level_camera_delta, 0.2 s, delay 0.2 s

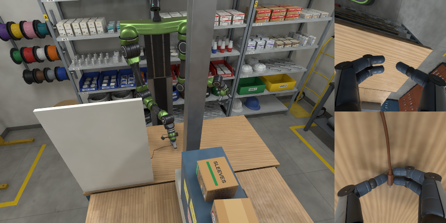R 16 1114 957, 12 99 4, -25 -1 97, 10, tips 0 -14 128, 12 13 129, -12 12 131. L 464 963 1283, 7 97 -21, 95 0 31, 22, tips 0 20 130, 12 -19 130, -12 -19 130. Base. Camera 1113, -2 63 78, 100 3 0

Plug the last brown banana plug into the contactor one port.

R499506502501500501495t500503500i500496500m500495498 L500500500500500500501t500500500i500499500m500499501 B500500500
